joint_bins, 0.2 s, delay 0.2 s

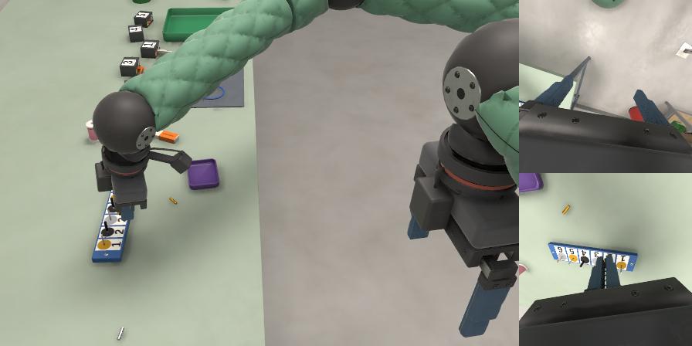R joints 96 35 -103 77 82 -82 35, 972 -266 63, 14 -19 -97, -13 97 -21, 4. L joints 103 44 -83 119 106 -99 77, 630 119 284, 0 0 -100, 0 100 0, 110. Torso joints 612. Camera 864 421 686, -13 -76 -64, -98 17 0

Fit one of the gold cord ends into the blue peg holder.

126 133 128 140 102 145 155 0 128 128 128 128 128 128 128 255 129
